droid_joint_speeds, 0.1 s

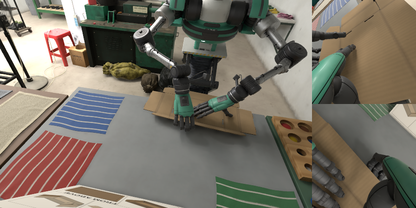R joints 71 28 -69 77 58 -64 33, 604 -67 819, -20 9 -97, 95 27 -17, 96, tips 18 -31 114, 23 81 105, 4 84 111, -13 78 106, -32 69 91. L joints 71 36 -77 83 93 -57 -46, 522 52 793, 0 3 -100, -11 99 3, 96, tips 15 37 105, 27 -144 97, 4 -153 102, -18 -145 97, -39 -124 84. Torso joints 229. Base. Camera 1157 -123 1357, -75 -12 -65, -19 98 5

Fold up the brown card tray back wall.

[0.02, -0.10, 0.00, -0.16, 0.02, 0.03, -0.09, 0.00, 0.000, 0.000, 0.000, 0.000, 0.000, 0.000, 0.000, 0.000, 0.000, 0.000, 0.000, 0.000, 0.000, 0.000, 0.000, 0.00, 0.02, -0.01, 0.05, -0.08, 0.05, 0.23, 0.00, 0.000, 0.000, 0.000, 0.000, 0.000, 0.000, 0.000, 0.000, 0.000, 0.000, 0.000, 0.000, 0.000, 0.000, 0.000, 0.000, 0.000, 0.000, 0.00]
